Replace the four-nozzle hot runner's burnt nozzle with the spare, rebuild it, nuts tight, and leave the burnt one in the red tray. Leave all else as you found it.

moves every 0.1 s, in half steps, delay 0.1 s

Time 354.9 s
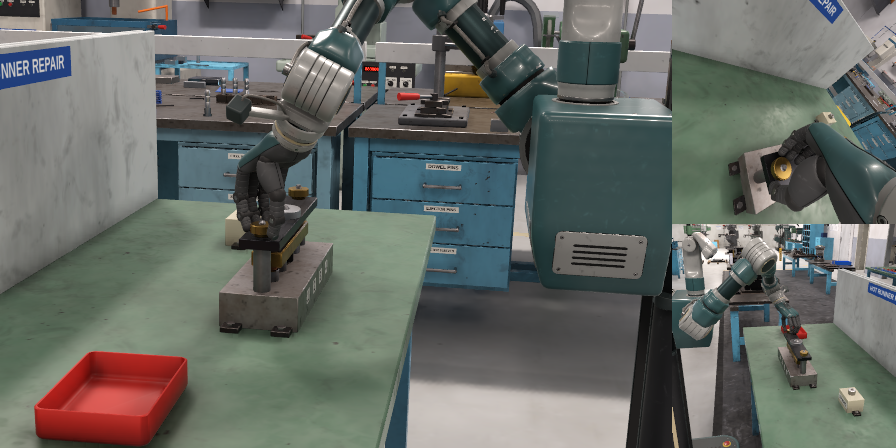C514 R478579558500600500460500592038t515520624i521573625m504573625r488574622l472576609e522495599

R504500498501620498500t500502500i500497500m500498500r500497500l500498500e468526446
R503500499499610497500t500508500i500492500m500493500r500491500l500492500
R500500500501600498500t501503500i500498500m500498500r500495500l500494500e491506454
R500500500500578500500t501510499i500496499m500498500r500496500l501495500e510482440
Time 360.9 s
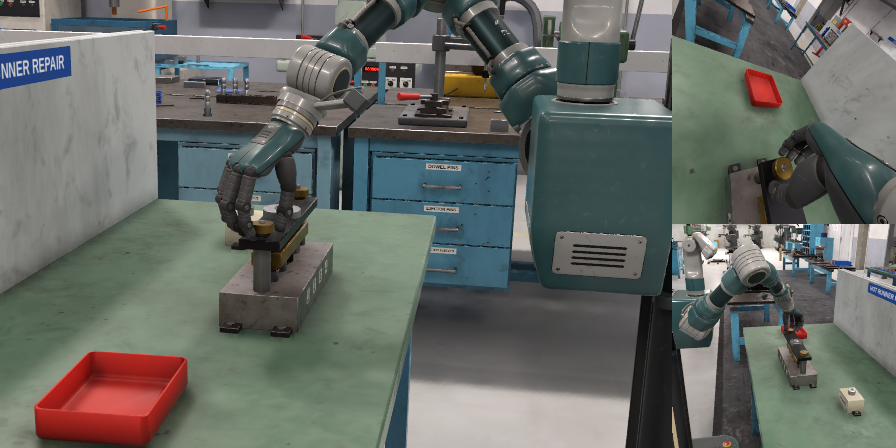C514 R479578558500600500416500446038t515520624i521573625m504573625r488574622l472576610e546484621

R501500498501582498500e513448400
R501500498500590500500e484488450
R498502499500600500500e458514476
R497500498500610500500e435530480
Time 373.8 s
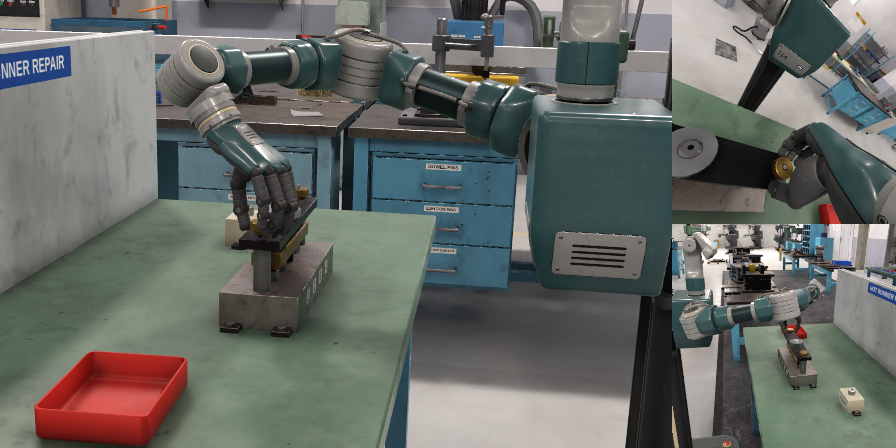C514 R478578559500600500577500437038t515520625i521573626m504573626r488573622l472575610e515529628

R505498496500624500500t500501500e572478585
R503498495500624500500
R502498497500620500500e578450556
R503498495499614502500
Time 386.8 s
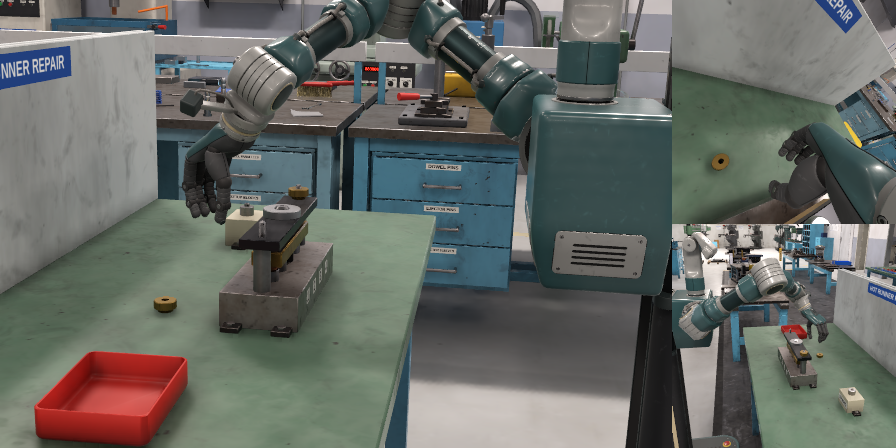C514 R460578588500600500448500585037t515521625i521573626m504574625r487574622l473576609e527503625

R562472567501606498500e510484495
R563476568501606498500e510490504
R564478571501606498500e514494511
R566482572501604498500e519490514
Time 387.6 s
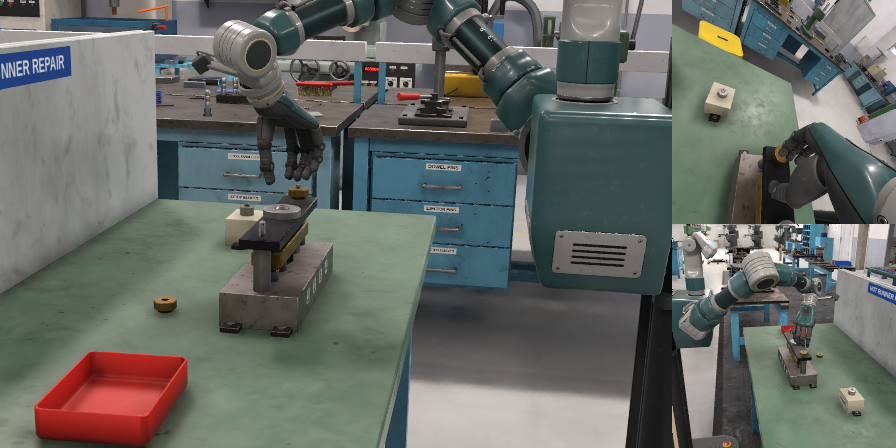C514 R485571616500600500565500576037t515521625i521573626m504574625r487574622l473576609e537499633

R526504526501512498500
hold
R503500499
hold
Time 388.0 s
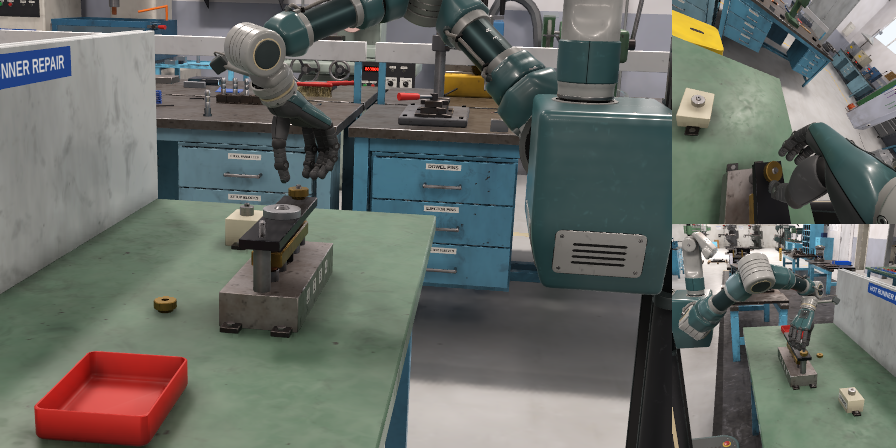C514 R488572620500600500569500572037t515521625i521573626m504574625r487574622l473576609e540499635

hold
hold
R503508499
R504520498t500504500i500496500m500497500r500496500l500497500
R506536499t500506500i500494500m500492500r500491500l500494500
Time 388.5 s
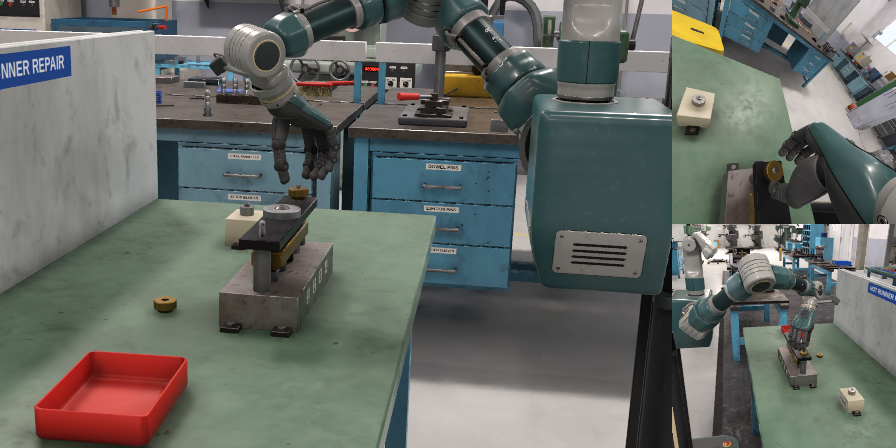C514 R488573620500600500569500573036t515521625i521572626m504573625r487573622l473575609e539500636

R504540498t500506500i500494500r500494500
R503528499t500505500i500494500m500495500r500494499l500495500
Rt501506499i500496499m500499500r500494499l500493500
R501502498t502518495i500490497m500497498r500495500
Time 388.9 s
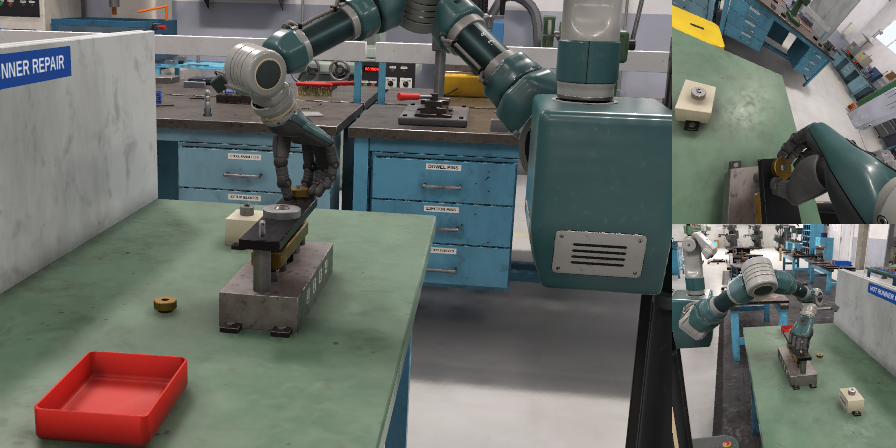C514 R488579620500600500569500573026t515525625i521566626m504566626r487564621l473567609e538502636

Rt503529489i500485495m500493497
R501502498t504532487i500483494m500492497
R503502499500492500500t504531487i499481493m501491497r500498500l500498500
R503502499500452500500t504531488e517492506
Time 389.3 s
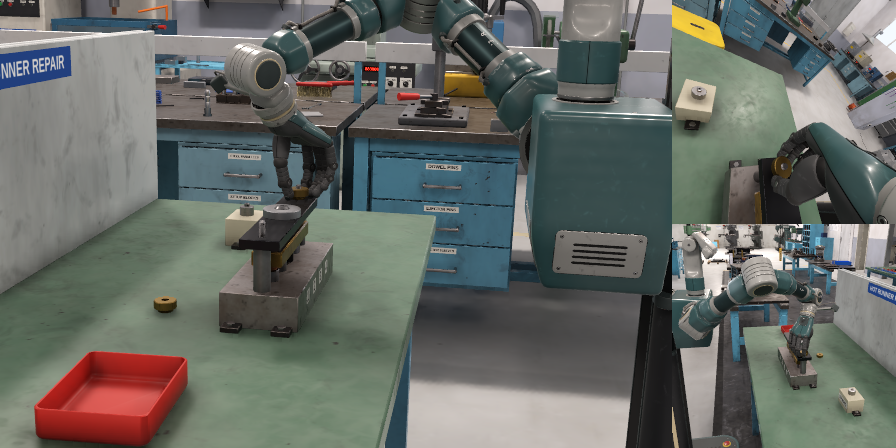C514 R488579620501600500568500574022t515529624i521567625m504565625r487561622l473563609e538502636

R503502499499410502500t504530488
R502502497499384502500t503529489i500481494e549510545
R502502497500378500500t502526491i500483495m500493498e558536570
R502502497500378500500t502524491i499484495m500494498e568564588
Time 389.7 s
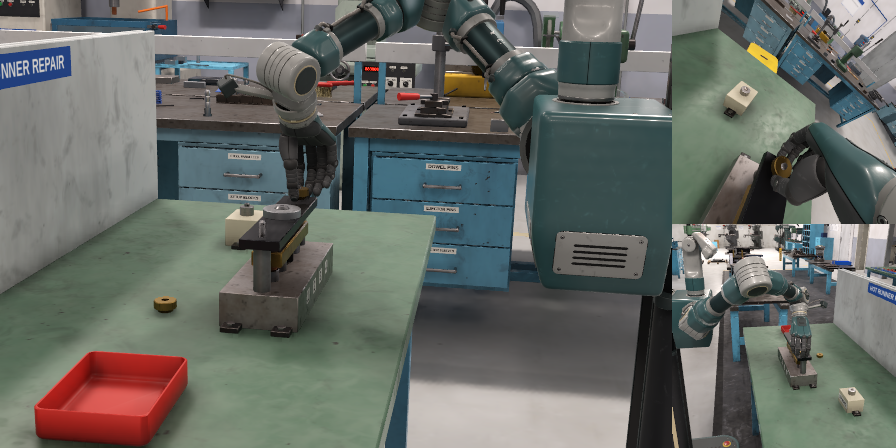C514 R488579619501600500505500600022t516528624i522567626m504565625r488560622l473562609e547503644

R500502496499378502500t502523492i499484495e580586595
R502502494497378501500t500522493m501496499e592602594
R500500493498376503500t497524492
R496500491498376503500t499526490i502479494m500496498
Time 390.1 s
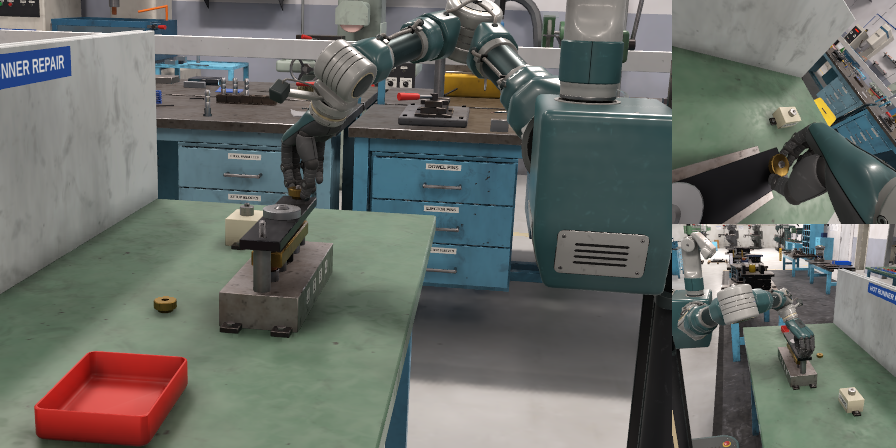C514 R490579621502600500432501573021t517530624i517571626m504562624r488560622l473562609e564521661

R492500486498378503500t501524491i503479495m500497499
R489498479496384502500t504518494m500497500r500499500l500499500
R491498473495388504500t504511496r500501500l500501500
R495496466493390503500t502484505i504496499m500505502r500504500l500504500
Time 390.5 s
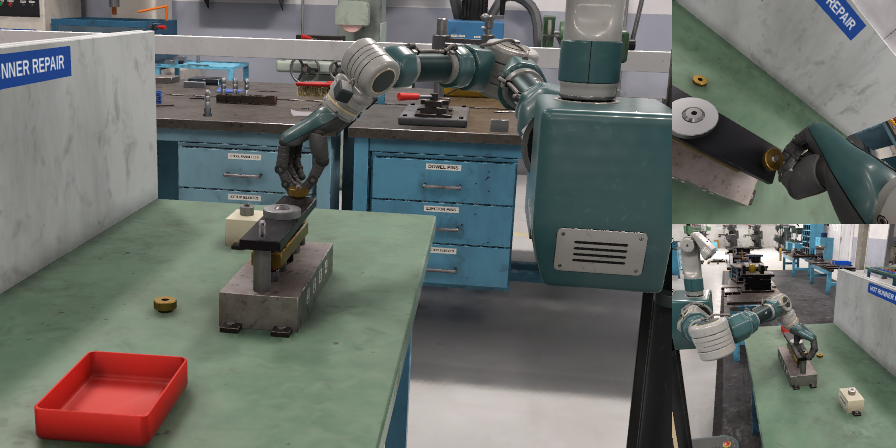C514 R490579625501600502400501508000t514548618i515564625m504558623r488560622l473562609e580536668

R500496460493392503500t502478507i505498500m500505502
R505494454494406501500i506500501r500502500l500502500
R508498469497444501500t500495501i505497500
Ri503496499
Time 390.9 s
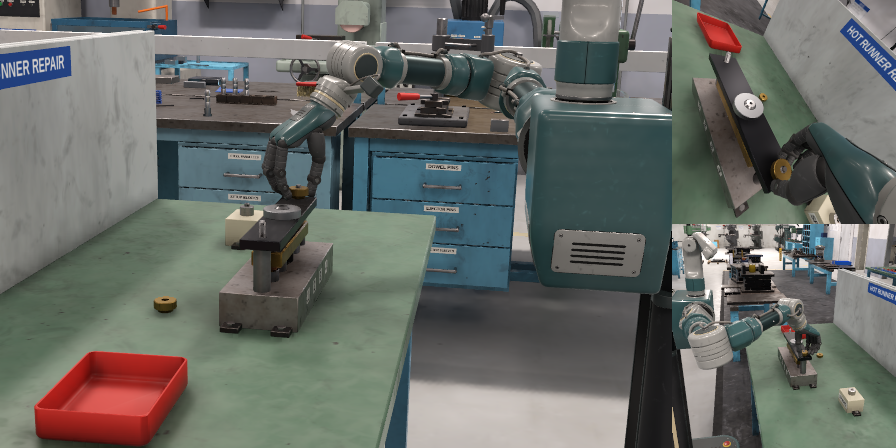C514 R488579617501600502413502451026t513522626i521563626m504563625r487563622l472565609e580539668

Rt503510499i501500500
Rt502509498i499501500
Rt500509498i499501500
Rm500496499
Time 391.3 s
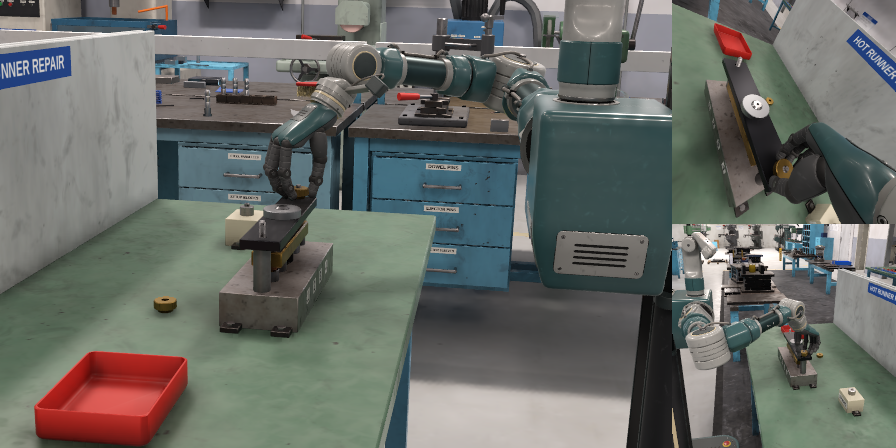C514 R489579619500600500413500450023t517527625i521564626m504566626r487563622l472565609e582540668

R501500498t499509499i499499500m500495499 B500500500
Rt498509498m500494498
Rt498510498i499498500
Rm500493498
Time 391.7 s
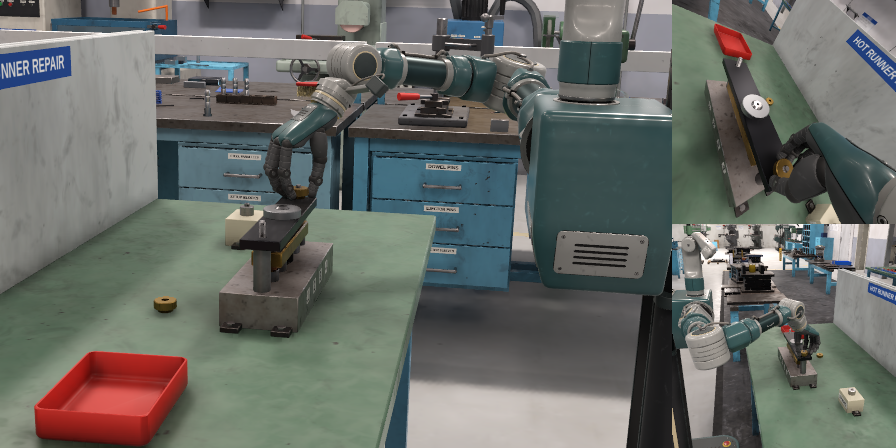C514 R489579619500600500413500450022t517528625i521564626m504566626r487563622l472565609e582540668

Rt497511497i500497499
R501494498t497512497m500492498
R500472500m501492497
R500452500500510500500t497509497i500501499m501495497r500503500l500503500
R501454498502544501500t497503497i500507499m501501497r500509500l500509500
R503474495503580499500t498497498i500510499m500506498r500510500l500510500
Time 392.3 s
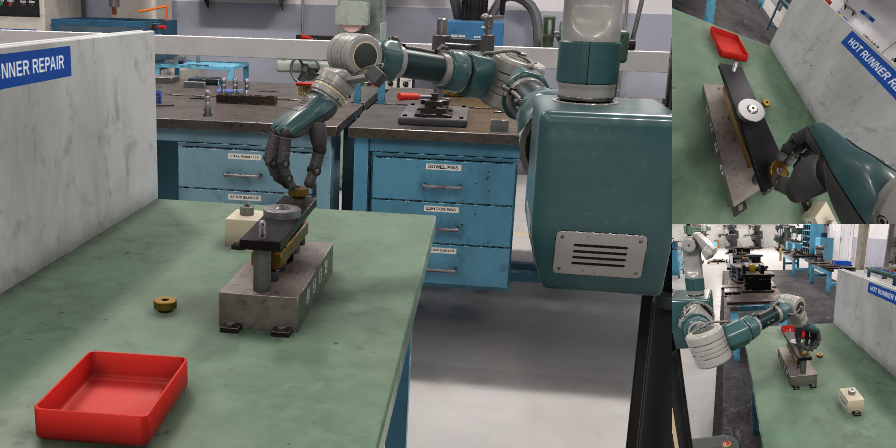C514 R489573619501600500408500460015t514534623i521566625m504563624r487567622l472569609e582539668

R503492495501600498500t501488501i500508500m500510501
R500496496501604498500t502489502i500503501e464458489
R499496497501608498500
R499496497501614498500e428424471
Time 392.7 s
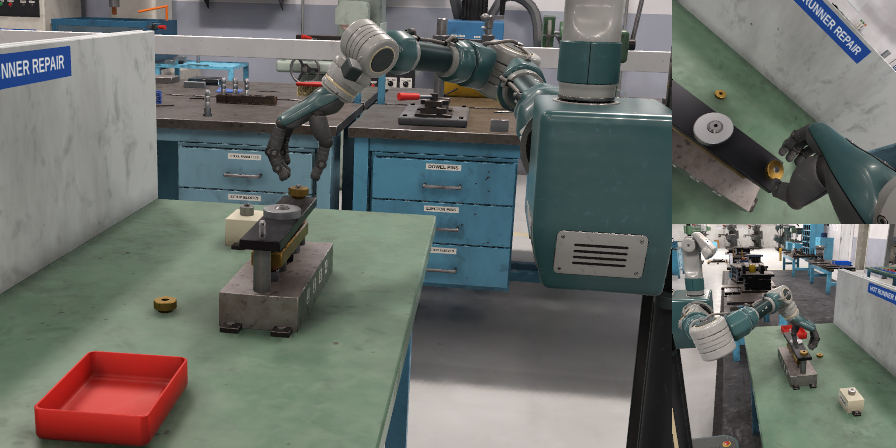C514 R489571619501600500404501529036t515522624i521573625m504572625r487574622l472576609e575531666

R501498498501616498500m500501501
R500498500503618499500e407422449
R500496500502618497500
R503496499502618497500
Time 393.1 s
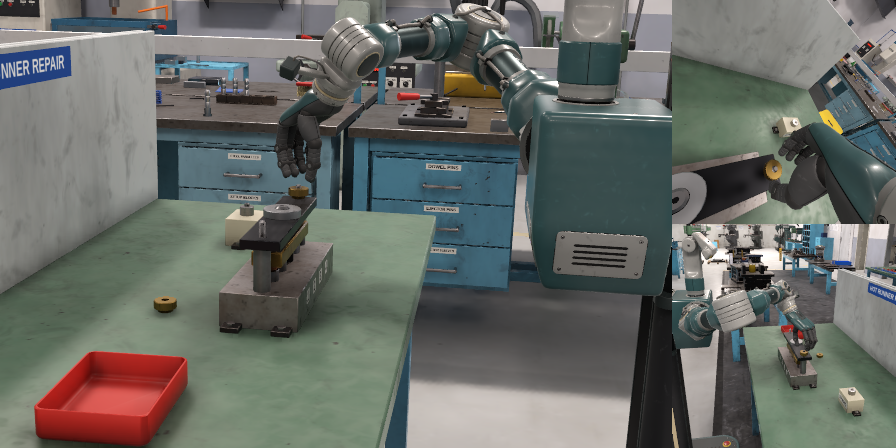C514 R489571619500600499454500589038t515521624i521573626m504573626r487574622l472576609e558516657

R503498499502616497500e421452438
R503498499501616498500e433452437
R500496500501612498500e450450437
R500498500501604498500e459466448
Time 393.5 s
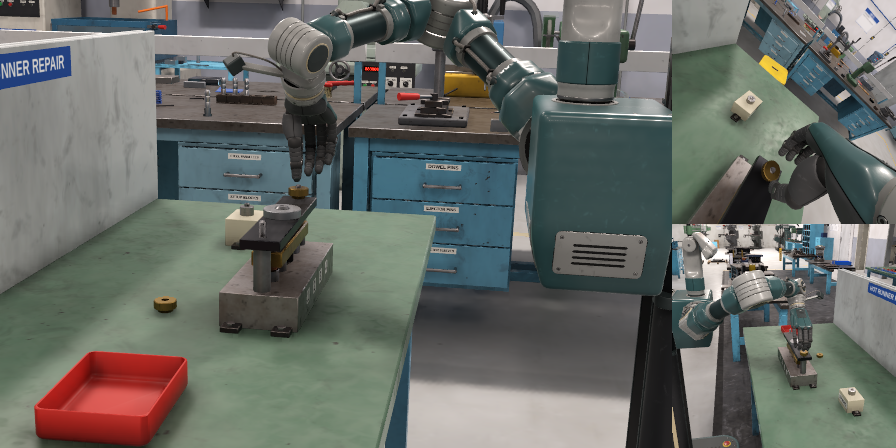C514 R489570619500600500531500595038t515521624i521573626m504573626r487574622l472576609e544507645

R500498500501582498500
R502498501500556500500
R502498501500530500500
hold
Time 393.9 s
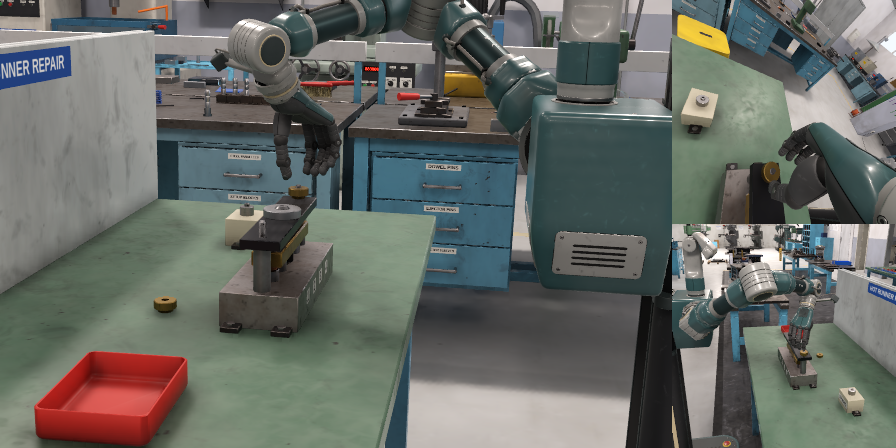C514 R488570620500600500568500573038t515521624i521573626m504573626r487574622l472576609e540505640

hold
hold
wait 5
R500498496
hold
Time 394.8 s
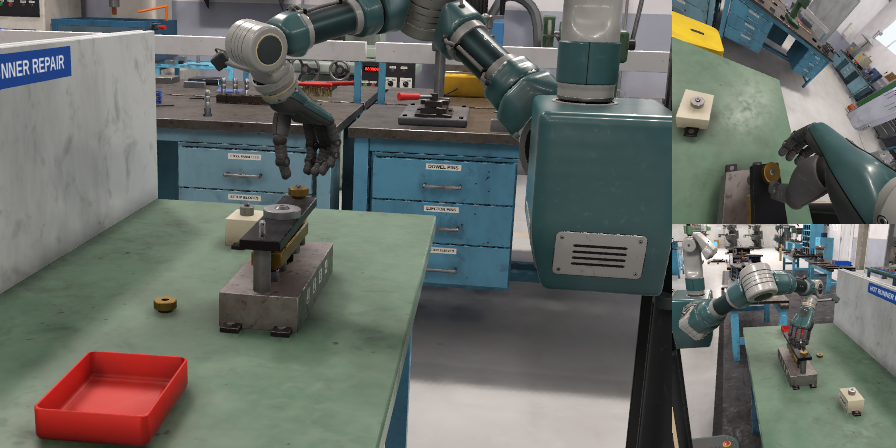C514 R488570620500600500569500573038t515521624i521573626m504573626r487574622l472576609e540505640

hold
hold
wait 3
R498510499
R497520501t500503500i500496500m500496500r500497500l500496500
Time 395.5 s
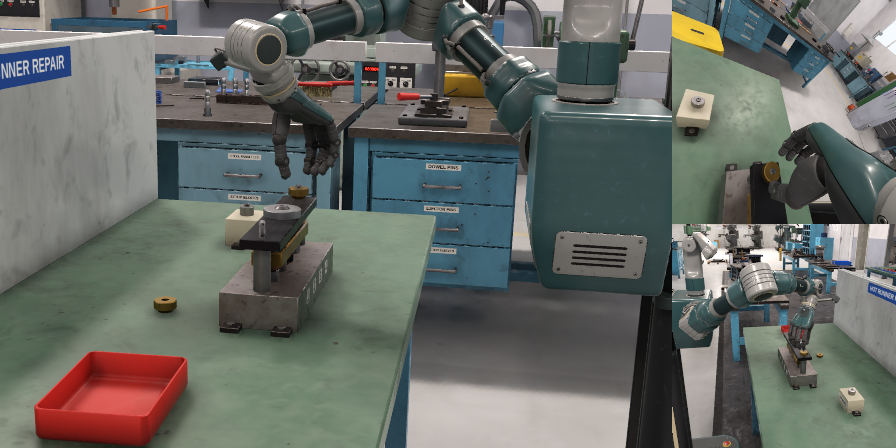C514 R488571620500600500569500573038t515521624i521573626m504573626r487574622l472576609e539505640

R497534501t500509500i500494500m500494500r500491500l500494500
R499540497t500505500i500494500m500494500r500495500
R502530497t500505500i500494500m500494500r500494500l500495500
Rt500499500i500497500m500499500r500495500l500495500
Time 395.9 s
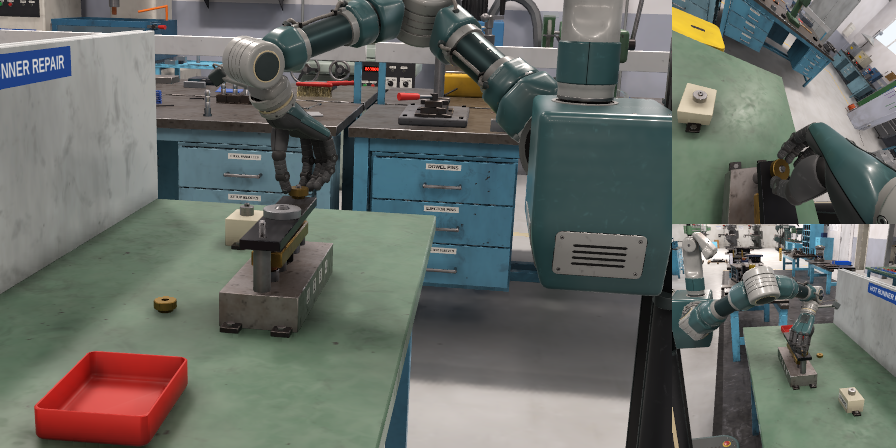C514 R488577620501600500569500573026t515526625i521567626m504568626r487567622l472569609e537508641

Rt500508498i500496498m500497498r500495500l500494500
Rt501517495i500492497m500495497
Rt501519494i500491497
R502498497500492500500t500514496i500493498
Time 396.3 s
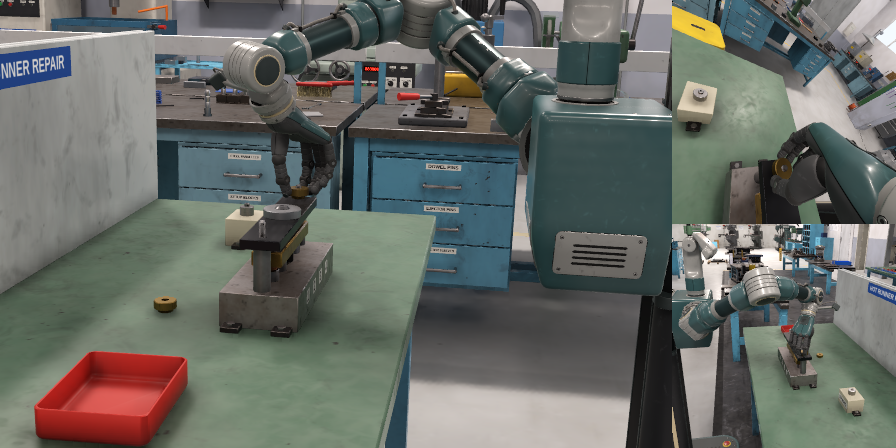C514 R487578620500600500569500573023t516529624i521566625m504568625r487562622l472564609e537508641

R502498497500456500500t500512497e513492506
R502498497500418500500i499492498
R502498497499394502500
R502498497499388502500e559506542
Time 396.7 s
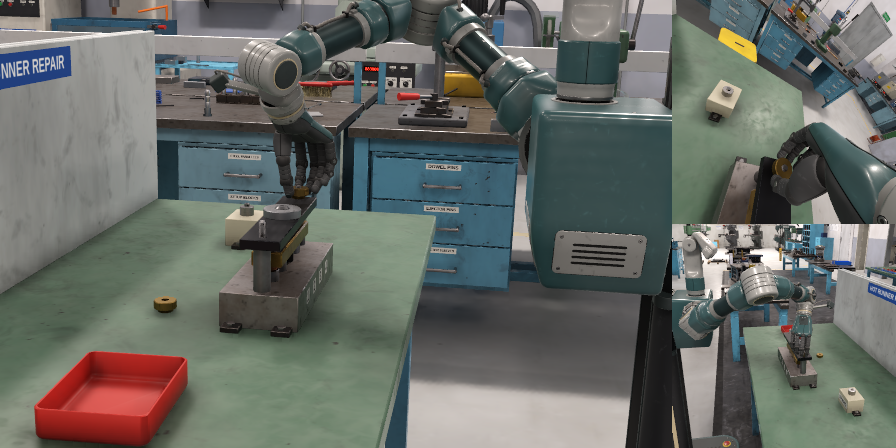C514 R487578620501600500529500596023t516528624i521566625m504568625r487562622l472563609e542507644

R502498497499386502500t500515496i500492498
R503500495500386500500t500518495i500491498m500495499
R505500496499388502500t501520494m500494499e585566575
R504498498499388502500i499490497e589592577
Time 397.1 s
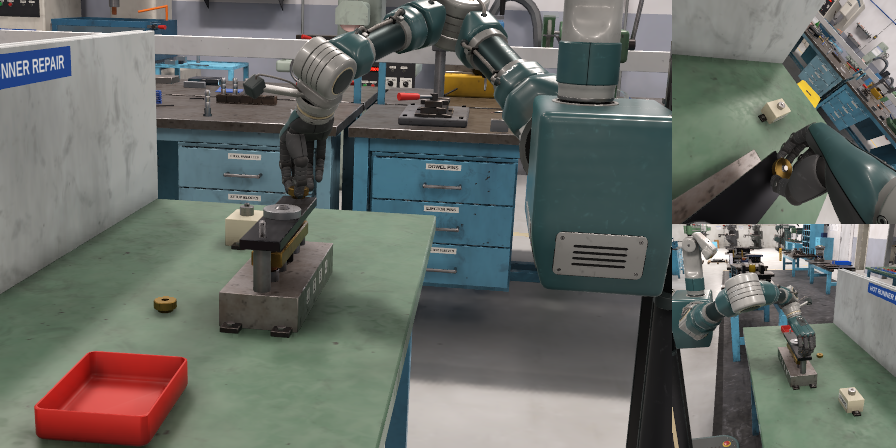C514 R488578619501600500453501588023t516529624i521566625m504568625r487562622l472563609e557514655

R503500499499388502500t500520494i499488497m501492498r500498500l500499500
R503498499499388502500
R503498499498390503500
R503498499498392503500
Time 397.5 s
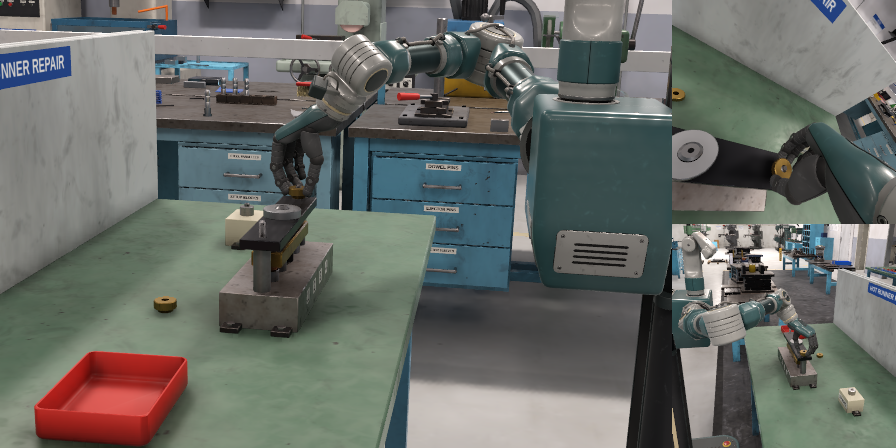C514 R488578619501600500405501531022t516528624i521565625m504567626r487560622l472563609e574531666

R502498501498396503500
R501498503499400502500
R498498503499404502500
R498498503497404501500t499521493i500490497
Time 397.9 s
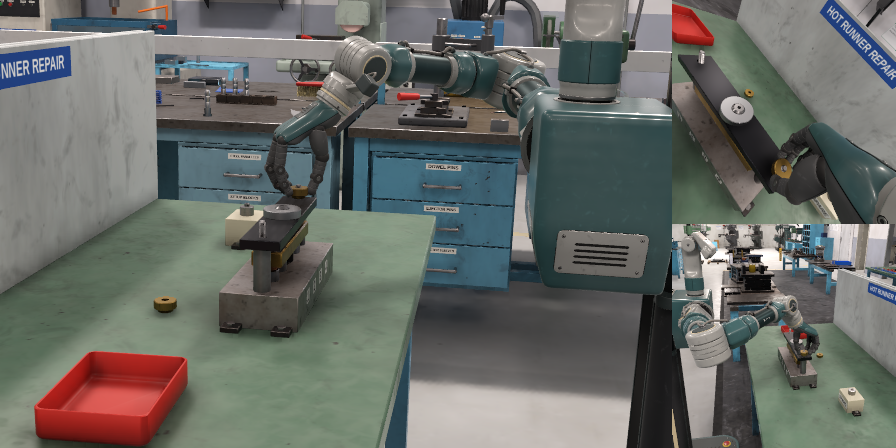C514 R489578619501600501407501462022t517528624i521565625m504566626r487560622l472563609e581539668

R498496503496418502500
R496490502496452502500
R496478502
R496462500500498500500t497521493i499489497m500494498
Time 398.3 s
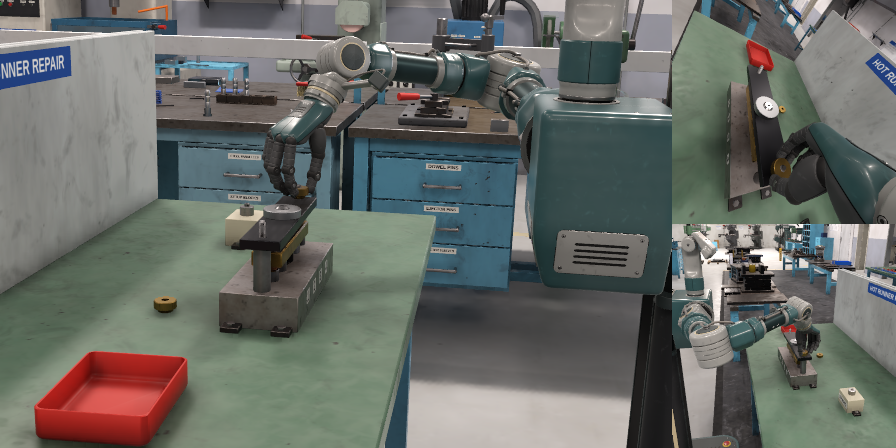C514 R489577619501600500428500430022t517528624i522565626m504566626r487560622l472563609e579539668

R496452500
R498468499t500515495m500495498r500499500l500498500
Rt500486505i500507502m500502501r500503500l500503500
hold
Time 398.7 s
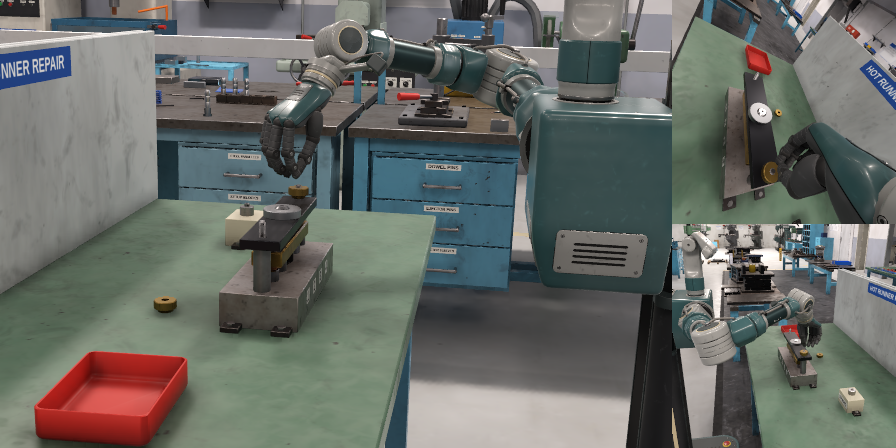C514 R488571620500600500429501430001t515543620i521557624m504560624r487560622l472562609e578538668

R502498497
R502498497500502500500t500494501i500503501m500502501r500503500l500502500
R502498497500518500500t500492500i500507500m500507500r500508500l500507500
R501498498500542500500t500489500i500510500m500510500r500510500l500510500
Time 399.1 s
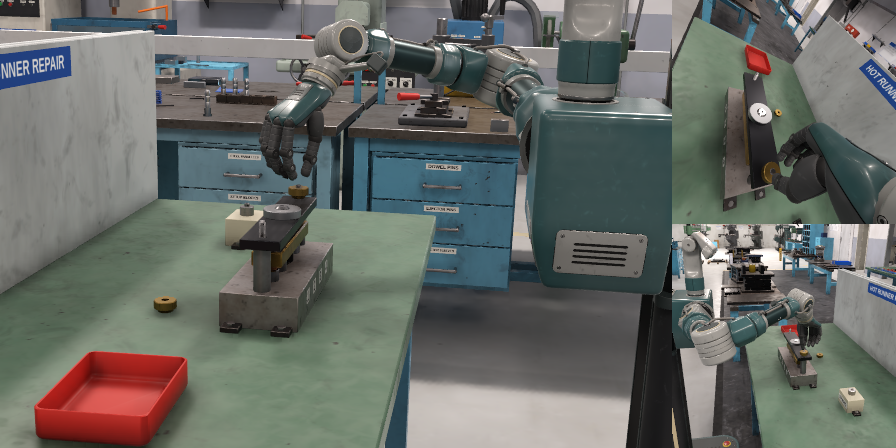C514 R488571620500600500426501433021t515529624i521565625m504565625r487566622l472568609e578538668

R502498497500570500500r500508500
R502498497501590498500
R502498497501602498500e499484497
R500498496501604498500
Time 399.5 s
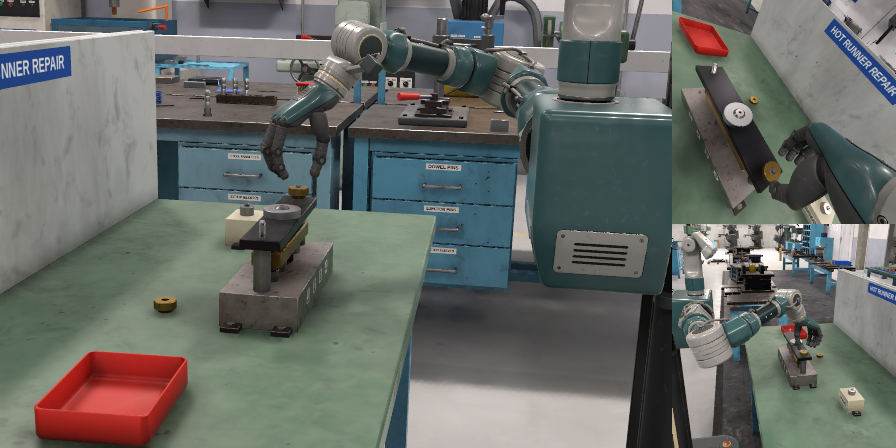C514 R489571620501600500401501484037t514520624i521573625m504573625r487574622l472575609e580537668

R500500496500608500500
R501500498501612498500e439440480
R501500498501616498500
R501498498501616498500e410420455
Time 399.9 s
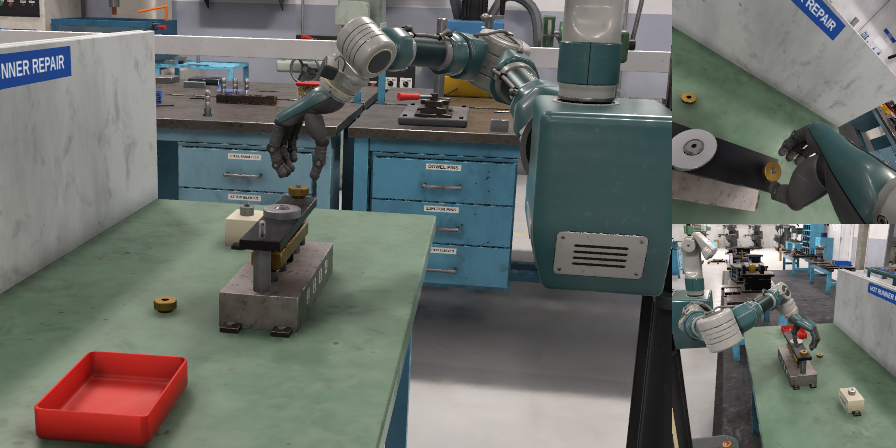C514 R488571620501600499417501556038t514520624i521573625m504573625r487574622l472575609e569526664

R501498498501616498500
R501498498502618497500
R501500498502618497500e414450438
R501500498502618497500e427446433
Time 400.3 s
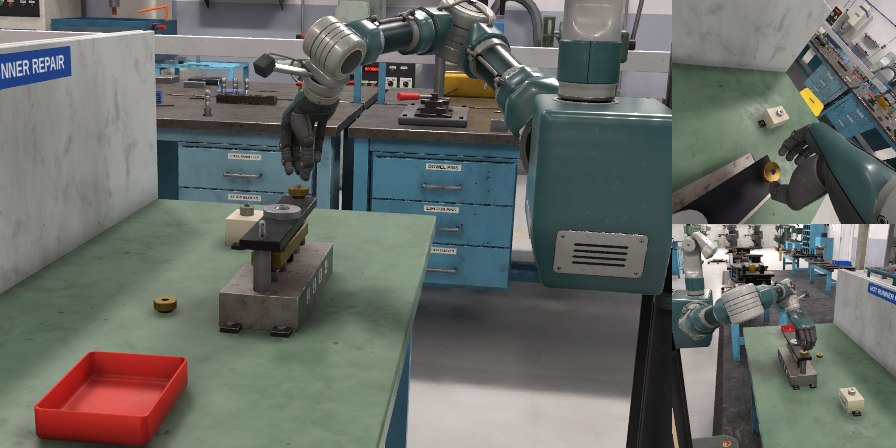C514 R488571620500600499483501598038t514520624i521573625m504573625r487574622l472575609e551514653

R503496499501614498500e443446433
R504496498501608498500e452460444
R501498498501594498500
R501498498501570498500e476486471
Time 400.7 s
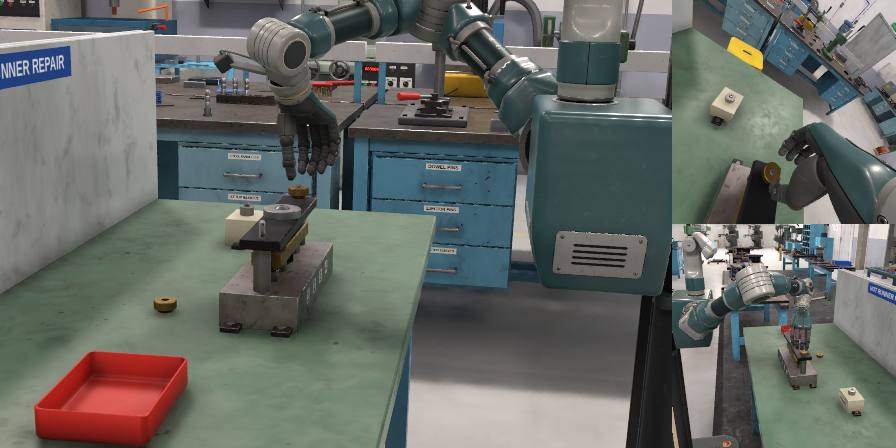C514 R488570620500600500553500585038t514520624i521573625m504573625r487574622l472575609e541506642

R501498498500544500500e489482476
hold
R502498497
hold
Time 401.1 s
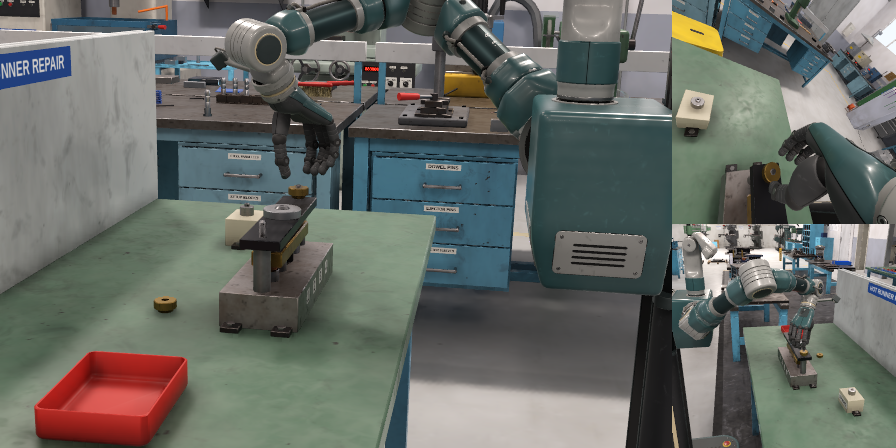C514 R488570620500600500569500573038t514520624i521573625m504573625r487574622l472575609e540503639

hold
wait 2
R499508497
R497520498t501503500i500498500m500498500r500497500l500497500
R497536498t501508500i500492500m500492500r500495500l500494500
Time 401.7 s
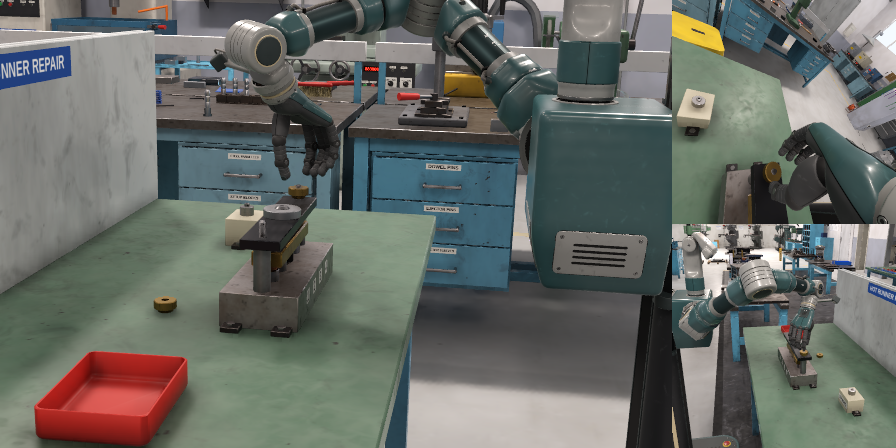C514 R488572620501600500568500573037t515521624i521573625m504573625r487573622l472575609e539504639

R499540497t501502500i500499500m499500500r500495500
R504530498t501508498i500496499m500499499r500494500l500495500
Rt500502500i500496500m500499500l500496500
Ri500496500m500501500r500496500l501496500
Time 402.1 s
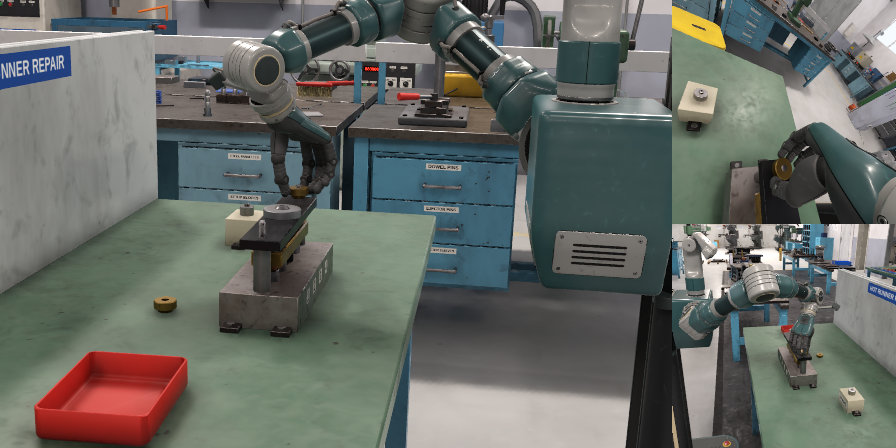C514 R488578620500600500568500573026t516527623i521567625m504569625r487566622l472568609e538506640

R501498498t499499500i500501500m500501500r500499500l501499500
Rt500507498i500498499m500499499
R501500498500494500500t501514496i500495498m500496499l500501500
R502498497500458500500t501515496i499492498e514492504
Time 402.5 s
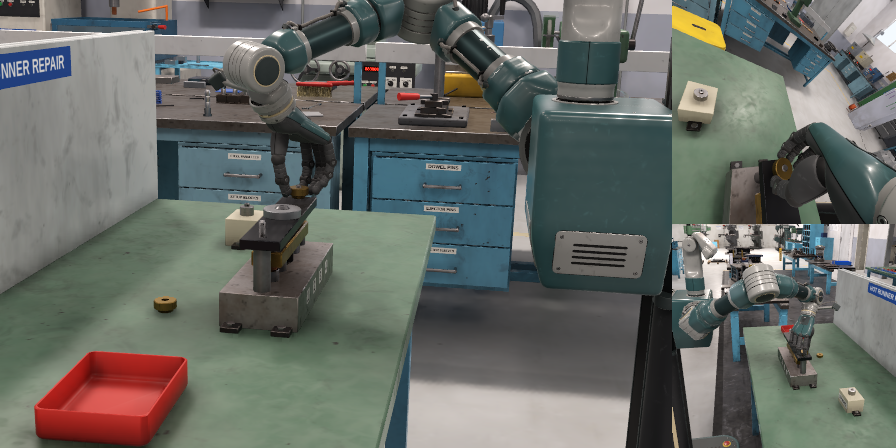C514 R487578620501600500568500574024t516529623i521567625m504569624r487565622l473567609e538506640

R502498497500416500500t501515496i499491498m500496499
R503498495499392502500m500495499r500499500l500499500
R505498496499388502500t500516495i500490497e558506543
R505498496499386502500t500517495
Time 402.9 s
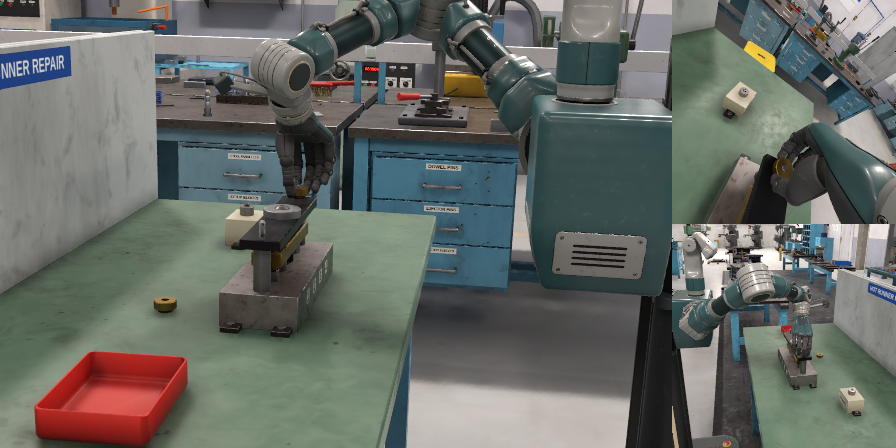C514 R487578620501600499510501599023t517529623i521566625m504568624r487564622l473566609e546506645

R505498496500386500500m501495499r500499500l500499500e574548570
R504498498499386502500t499518495e582584584
R504498498499388502500
R504498498498388503500e596604570
